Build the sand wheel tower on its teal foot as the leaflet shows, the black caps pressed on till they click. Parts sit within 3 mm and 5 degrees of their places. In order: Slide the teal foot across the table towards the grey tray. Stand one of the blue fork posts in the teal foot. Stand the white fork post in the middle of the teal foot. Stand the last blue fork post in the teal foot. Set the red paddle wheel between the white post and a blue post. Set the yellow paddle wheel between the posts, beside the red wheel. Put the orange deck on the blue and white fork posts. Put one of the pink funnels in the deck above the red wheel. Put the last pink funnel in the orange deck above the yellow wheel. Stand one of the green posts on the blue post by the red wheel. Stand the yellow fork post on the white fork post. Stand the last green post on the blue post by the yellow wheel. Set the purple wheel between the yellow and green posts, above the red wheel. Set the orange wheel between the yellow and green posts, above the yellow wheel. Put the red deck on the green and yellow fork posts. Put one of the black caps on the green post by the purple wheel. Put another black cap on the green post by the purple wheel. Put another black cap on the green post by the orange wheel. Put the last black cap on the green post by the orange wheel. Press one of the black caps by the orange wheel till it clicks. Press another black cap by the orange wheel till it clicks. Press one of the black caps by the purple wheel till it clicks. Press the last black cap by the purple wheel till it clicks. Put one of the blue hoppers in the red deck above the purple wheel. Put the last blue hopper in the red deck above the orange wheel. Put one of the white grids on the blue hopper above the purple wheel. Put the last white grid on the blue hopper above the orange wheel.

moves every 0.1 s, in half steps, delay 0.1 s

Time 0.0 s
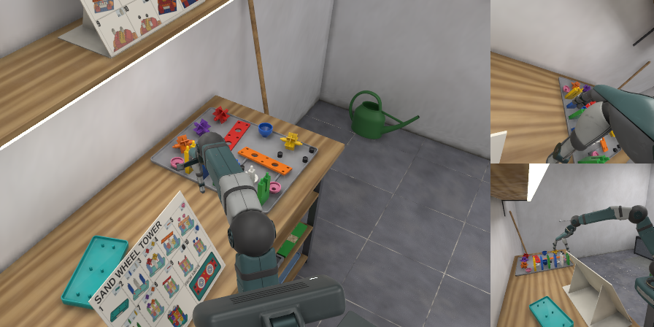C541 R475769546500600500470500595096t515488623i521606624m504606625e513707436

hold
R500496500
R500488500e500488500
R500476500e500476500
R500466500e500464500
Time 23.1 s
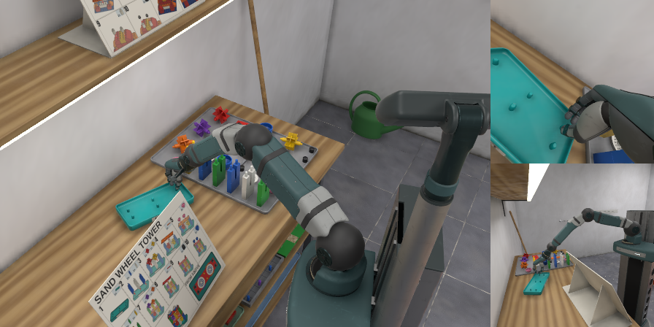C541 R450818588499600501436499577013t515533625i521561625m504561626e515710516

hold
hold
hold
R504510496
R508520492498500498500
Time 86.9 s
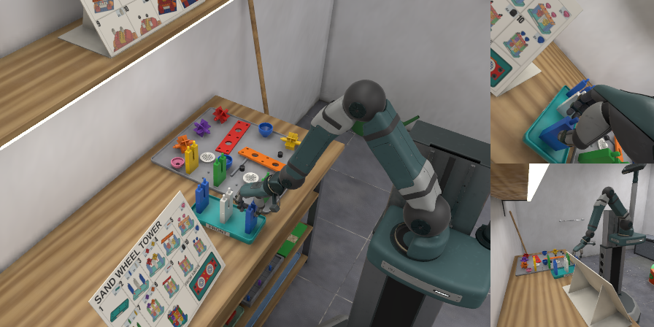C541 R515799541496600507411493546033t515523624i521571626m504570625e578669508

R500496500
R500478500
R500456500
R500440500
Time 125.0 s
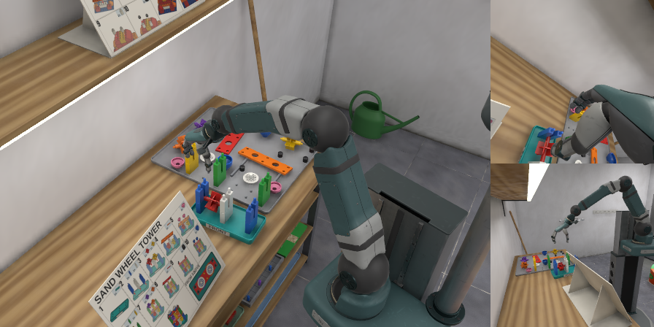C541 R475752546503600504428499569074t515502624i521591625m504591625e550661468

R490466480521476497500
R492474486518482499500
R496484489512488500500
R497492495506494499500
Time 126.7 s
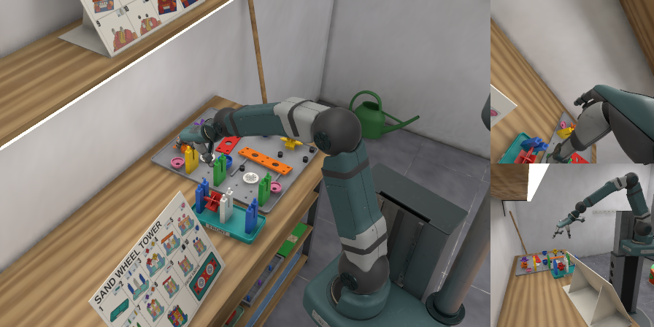C541 R473744543502597523415490552072t515488623i515606624m506544579e554657461

B497500501
B491500502
B483500503
B476500504
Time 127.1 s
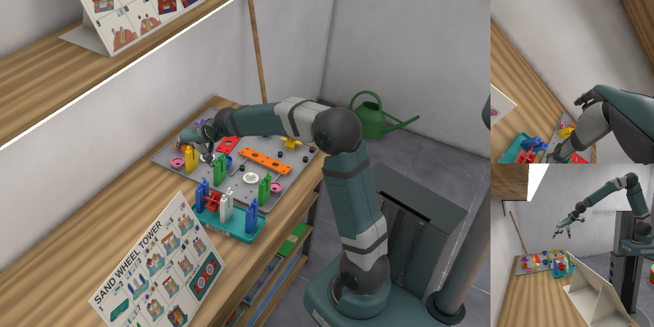C541 R474744544502597523415490552072t515488623i515606624m506544574e557657464

B470500505
B464500506
B458500507
B452500508
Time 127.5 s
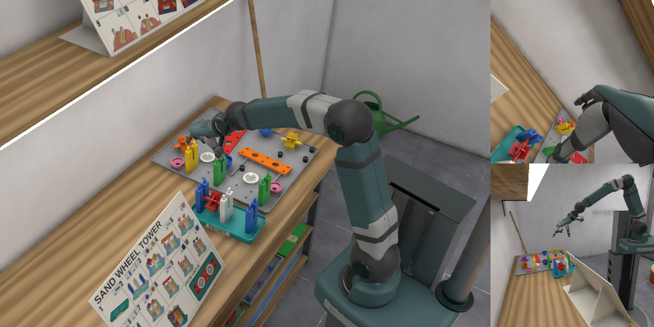C541 R481744551502597523415490551072t515488623i515606624m506544574e563657471

B447500508
B442499509
B439499511
B435499510
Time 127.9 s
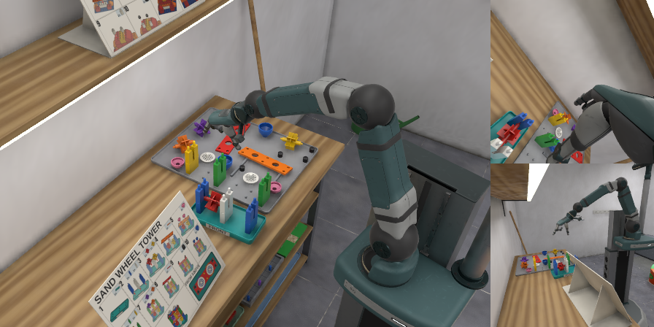C541 R494744564502597523413490549072t515488623i515606624m506544574e578657486

B431499509
B428499510
B428499511
B426499511
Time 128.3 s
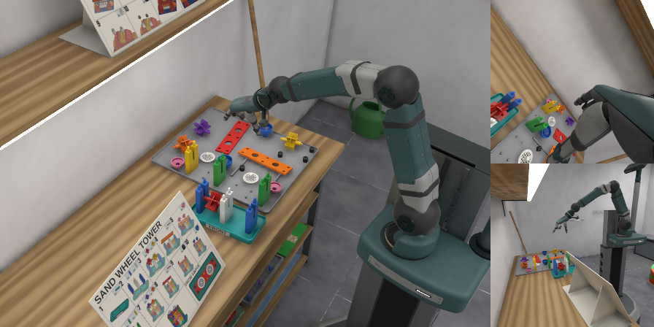C541 R510744582501597523412490546072t515488623i515606624m506544574e596657507

R499500498500500500500 B425499512
B425499511
B426499511
B428499511
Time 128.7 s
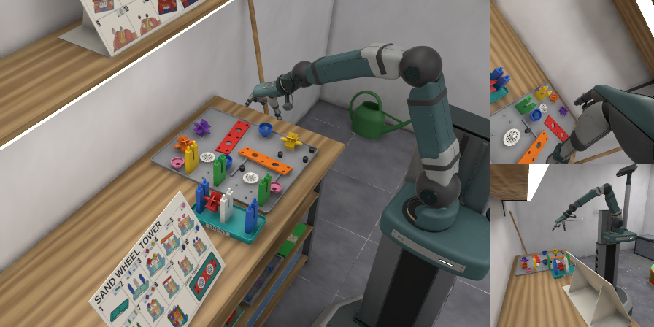C541 R526744603500597523410490543072t515488623i515606624m506544574e615657531

B430499511
R500500500 B432499510
B435500509
B439500509
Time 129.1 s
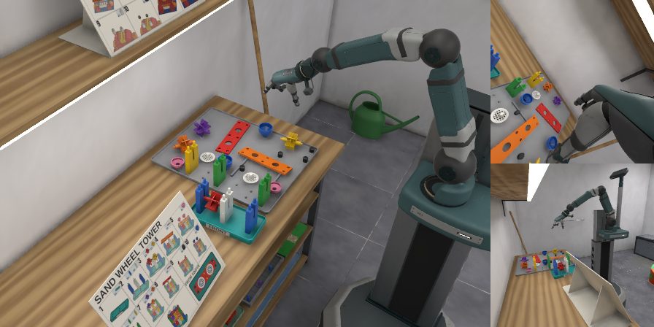C541 R543744625499597523409490540072t515488623i515606624m506544574e637657559

B444500510
B449499510
B454500508
B459500506
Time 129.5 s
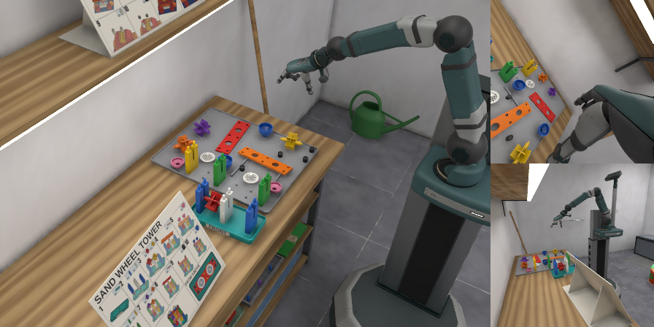C541 R554744641498597523408490537072t515488623i515606624m506544574e649657577

B465500505
B472500505
B479500503
B485500503
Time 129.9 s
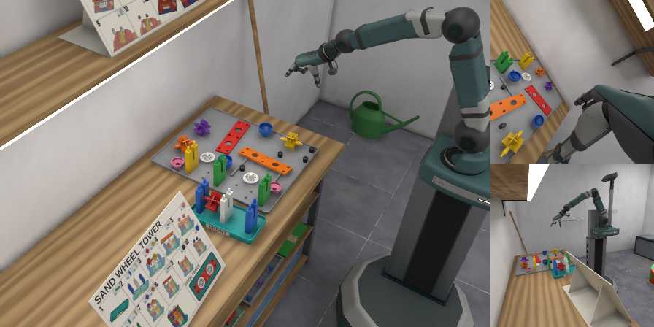C541 R561744651498597523407490536072t515488623i515606624m506544574e656657587

B492500502
hold
hold
hold
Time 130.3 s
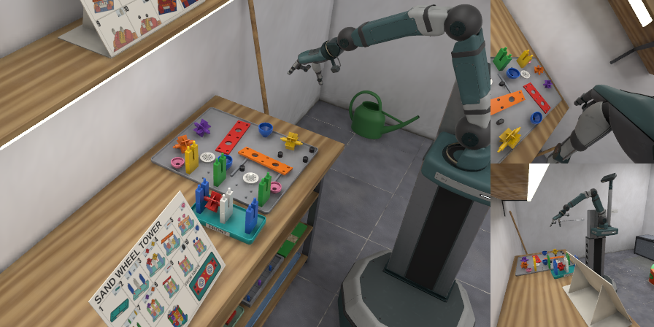C541 R563744653498597523407490536072t515488623i515606624m506544574e657657588

hold
hold
hold
R498520501t500505501i500494502
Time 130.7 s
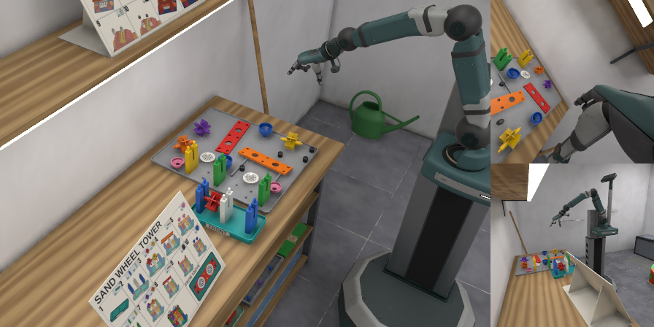C541 R563744653498597523407490536072t515488623i515606624m506544574e657657588

R497544503t500511501i500488502
R494570507t500514501i500488501
R492588507t500513500i500488500
R492598507t500512500i500490500
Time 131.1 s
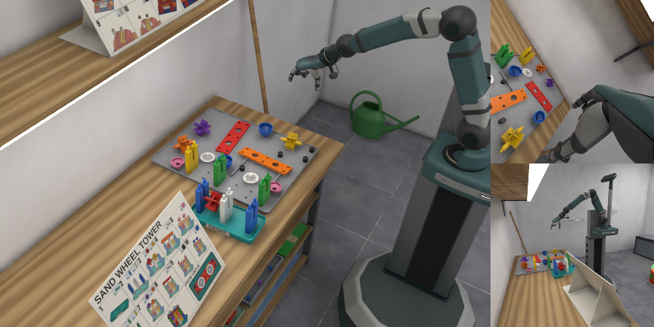C541 R562755654498597523407490536054t515500624i515593626m506544574e651660593

R492602507t500513500i500488500
R490604508t500514500i500489500
R489604506t500512500i500489500
R491604505t500509500i500488500
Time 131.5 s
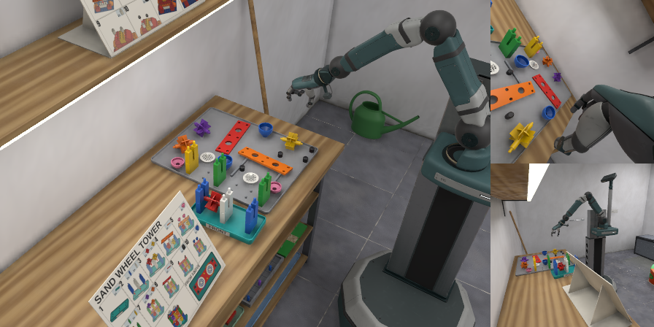C541 R560774655498597523407490536034t515514624i515581626m506544574e643667598

R492600507t500508500i500488500
R494592507t500509500i500492500
R495580504t500505500i500494500
R498560501t500504500i500496500
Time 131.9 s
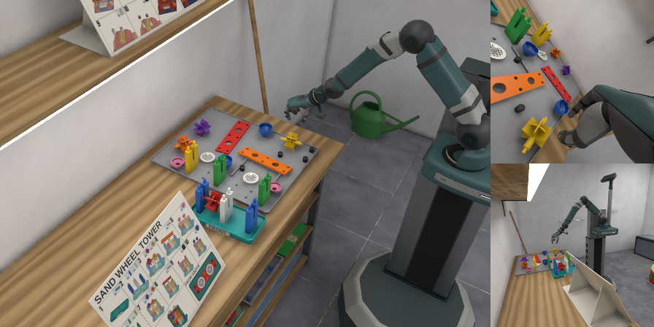C541 R558795657498597523407490536016t515525625i515568626m506544574e633678605

R500540500t500501499i500496499
R500522500t501507498i501491498m500500499
R500510500t500502499i500497499m500499500
Rt500506499i500495499m500500499
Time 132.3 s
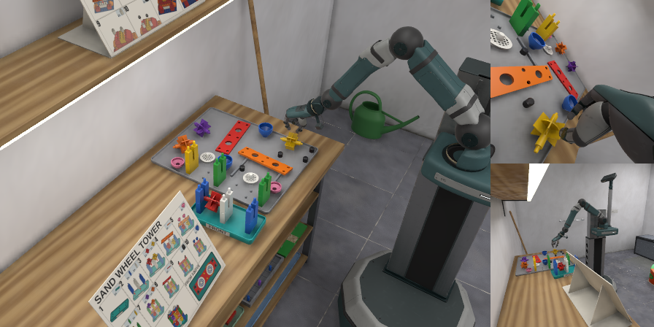C541 R558805657498597523407490536006t516531623i516560625m506544573e629684608

R500500500t500508498i501493497m500500497
Rt499498501i499504501m500500501
Ri499507502
R500500500m500500502
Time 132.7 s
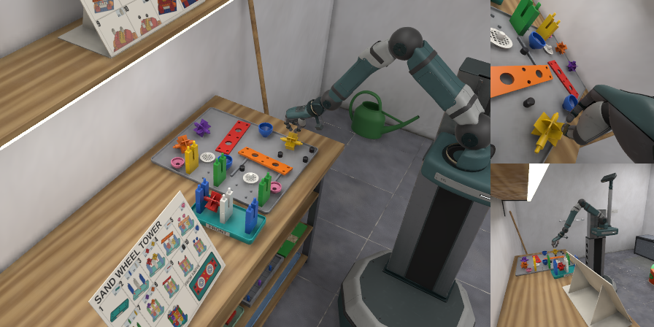C541 R558805657498597523407490536000t516536622i516556623m506544572e629684608

hold
R500502500
R499516498
R499532498500498500500
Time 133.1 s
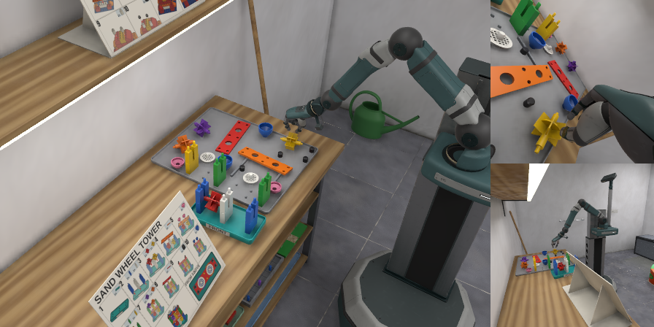C541 R558806657498597523407490536009t515530624i515563626m506544574e629685608

R499540498
R499536498
R500520500
R500506500
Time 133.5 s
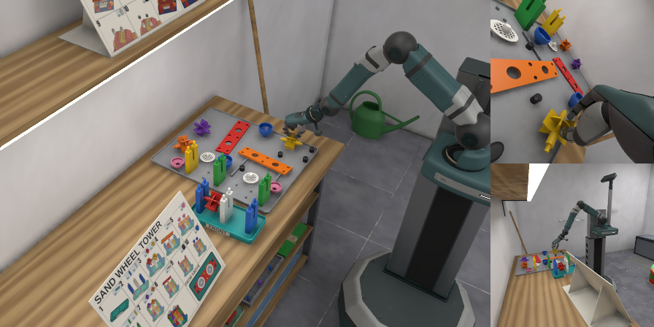C541 R558813656498597524407490535009t515530624i515563626m506544574e626689610

hold
R500500500500500500500t501500500
R500500500t501505500i501495500
Ri500495500
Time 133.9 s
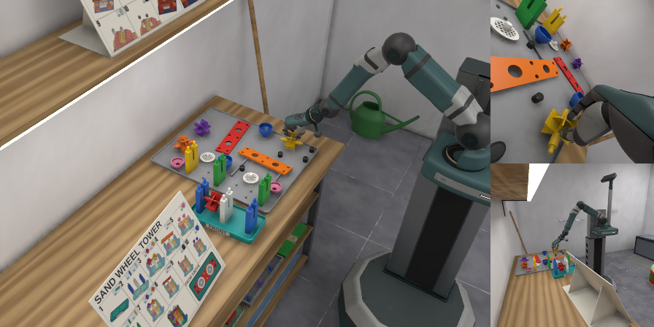C541 R558814657498597524407490535009t515529624i515563626m506544574e626690610

Rt501500500i500494500
Rt500498500i500494500
Ri501494500
Ri501494500
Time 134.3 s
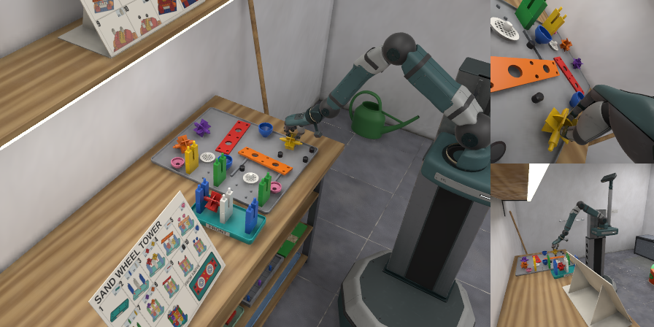C541 R558814657498597524407490535004t515530624i516555626m506544574e626690610

Rt500505499i501496498
Rt501510498i501492497m500500498
Rt502516496i502489495m500500497
Rt502515496i502488495m500500497
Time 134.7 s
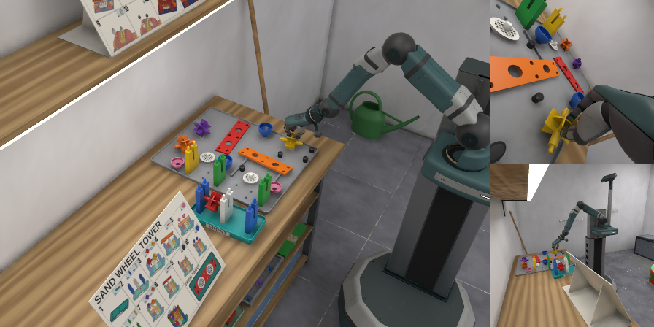C541 R558814657498597524407490535003t514531625i516553625m506544572e626690611

R500496500m500500497
R497478497m500500497
R488458491499500503500m500500497
R471448474494502507500
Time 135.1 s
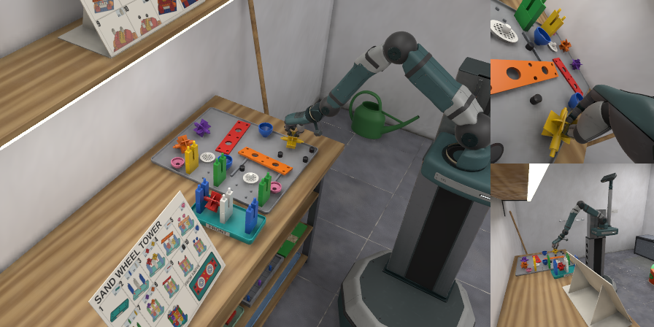C541 R557809656498597523407489535000t514536624i517549624m506544569e627687609

R452448456491502510500i502492497m500500497
R438448442488502513500
R433448433486504514500
R431448429484504514500t501510497i500491496m500500497
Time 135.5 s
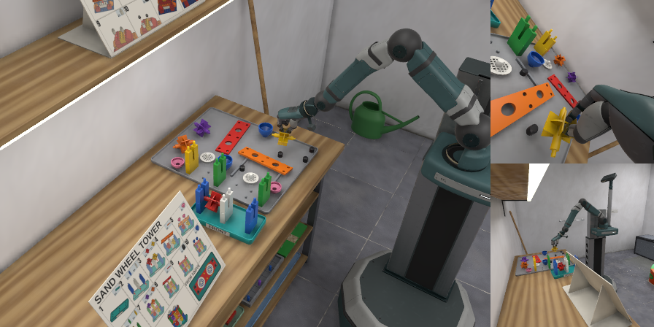C541 R545798644490598515409484538000t515536623i519549624m506544566e627682602

R432450425483502513500
R435450422483502513500
R439452420483502513500m500501499
R442452417483502513500
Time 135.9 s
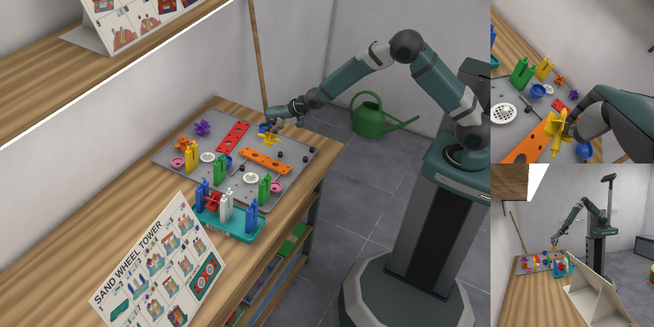C541 R532789630482598505411481542000t514536624i517549624m506544564e626680596

R443450414483502513500
R447452413481502511500
R451452412481502511500
R452452411483502511500
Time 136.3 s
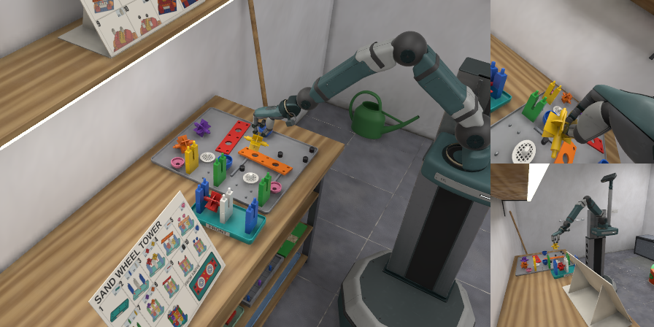C541 R519778610473596491414480546000t514536623i517549624m506545563e625677586

R455454408482500509500
R457454405482500509500
R460454404480500509500
R465454404479500508500
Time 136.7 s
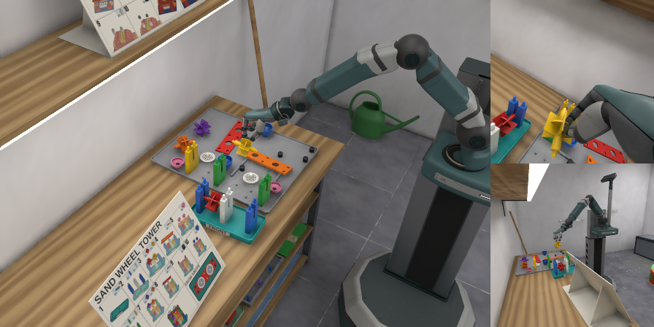C541 R510768590467592479415481549000t514536623i517549624m506545563e625676579

R467454404479500508500
R470456402479500508500
R474456399481500505500
R476456400481498505500
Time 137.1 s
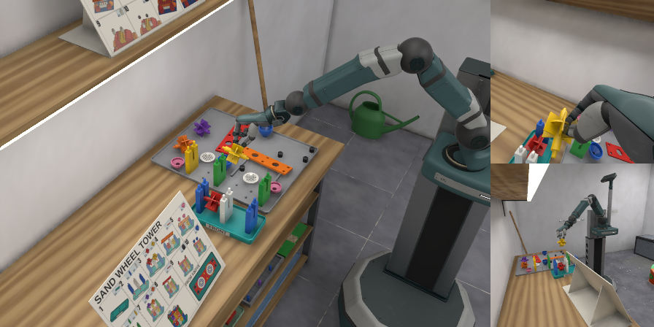C541 R504759572463587467416483552000t514536623i517549624m506545563e625675574

R480456399481498505500
R484458397478500504500
R486456399478500504500
R489458400480498503500
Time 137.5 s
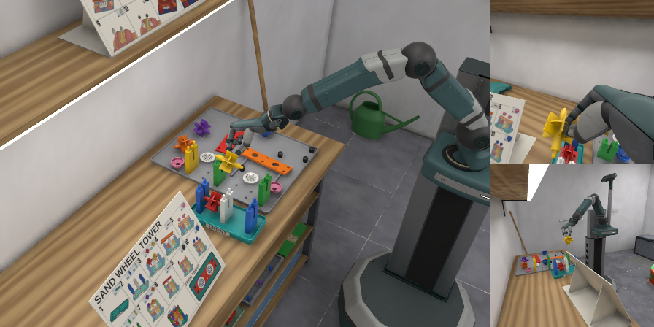C541 R499750550461580454416489553000t514536623i517549624m506545563e625675567

R491462405482498502500
R494470426485498501500
R498480448490498502500
R500490472
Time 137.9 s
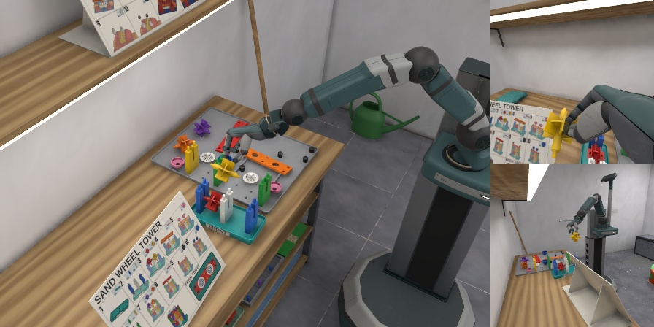C541 R498742533460573445416494553000t514536623i517549624m506545563e625675561

R500496489
hold
hold
B499500500
B491500498
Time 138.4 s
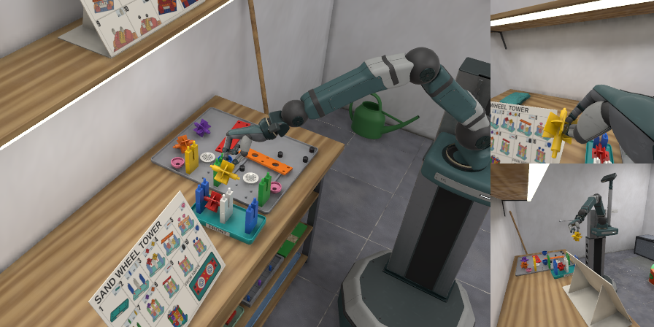C541 R498741531460572444415495553000t514536623i517549624m506545563e626675560

B477500495
B461500492
R505496507498500501500 B450500491
B446501490
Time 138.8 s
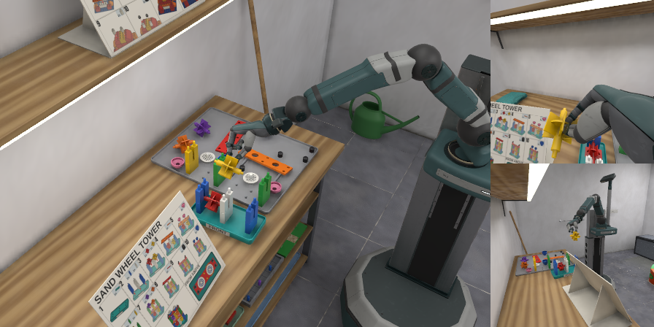C541 R502742540460573444416495554000t514536623i517549624m506545563e630675568

B449501490
R499500498 B458500492
B472500496
hold
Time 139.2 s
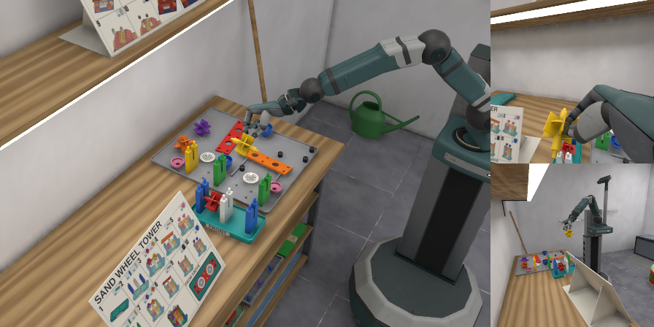C541 R513741564458572445418495557000t514536623i517549624m506545563e641675587

hold
hold
hold
hold
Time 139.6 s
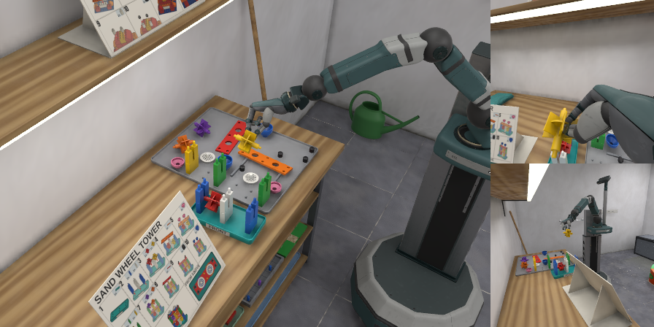C541 R514742566458572446418495557000t514536623i517549624m506545563e643675590

hold
hold
Rt503510497i502490496
hold
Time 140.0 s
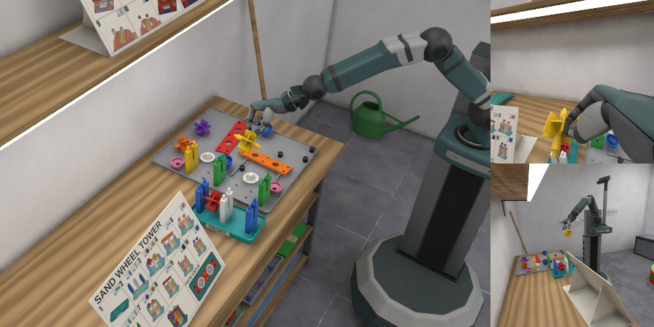C541 R514741566457572445418495557000t514536623i517549624m506545563e643675590

hold
R499504498
R498520496499500498500
R494540492496502495500
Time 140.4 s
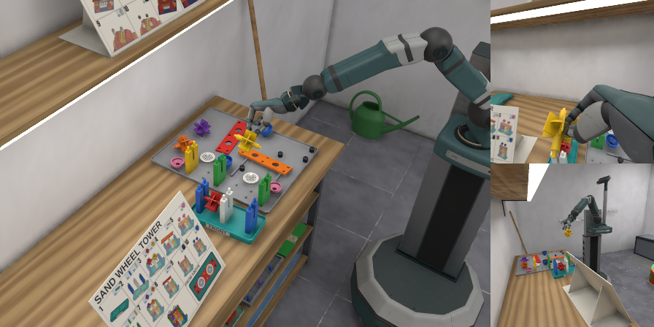C541 R514741566457572445418495557000t514536624i518548624m506545563e643675590

R489566485492504492500
R487586479492504490500
R486598478492504490500
R486602478492504490500
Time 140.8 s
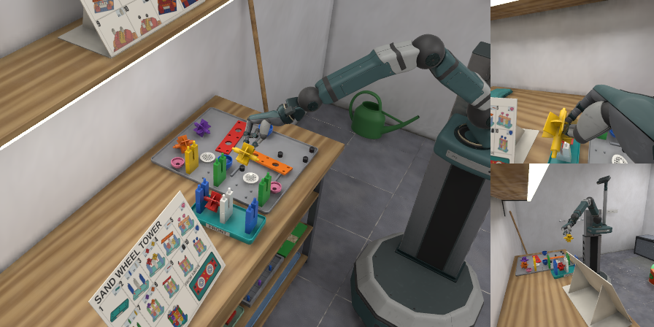C541 R512754563460572443419501559000t514536624i518548624m506545563e637681588

R488602477492504490500
R488600477492504490500
R490592482494504490500
R493580488495504493500
